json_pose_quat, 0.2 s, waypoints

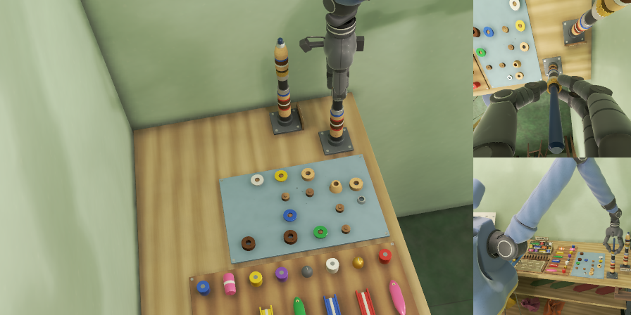R 516 -729 202, 0 0 -100, -14 -99 0, 16, tips 0 -19 175, 15 19 177, -15 20 177. Base. Camera 696 201 1220, 5 -60 -80, -99 6 -11
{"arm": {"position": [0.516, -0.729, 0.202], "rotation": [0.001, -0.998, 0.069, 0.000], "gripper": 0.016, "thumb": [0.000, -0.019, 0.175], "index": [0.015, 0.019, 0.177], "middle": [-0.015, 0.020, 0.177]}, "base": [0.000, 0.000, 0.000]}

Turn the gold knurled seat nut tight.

{"arm": {"position": [0.516, -0.729, 0.203], "rotation": [0.001, -0.993, 0.119, 0.000], "gripper": 0.001, "thumb": [0.000, 0.016, 0.154], "index": [0.015, -0.011, 0.163], "middle": [-0.015, -0.012, 0.163]}}
